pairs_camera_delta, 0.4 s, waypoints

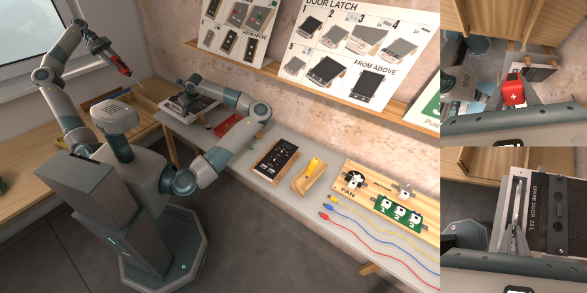R -205 -193 1172, -33 41 85, 65 -56 52, 9. L -568 -458 1153, 66 67 35, 35 -68 64, 42. Base. Camera 1654, 0 -69 -72

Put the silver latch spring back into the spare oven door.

R: position x=+0 y=+3 z=+3 rotation rx=-0.4 ry=+0.5 rz=-0.4 grip=+15 | L: position x=+0 y=-1 z=+0 rotation rx=-0.1 ry=+0.1 rz=-0.1 grip=-10 | base forward=+0 left=+0 turn_left=+0.0
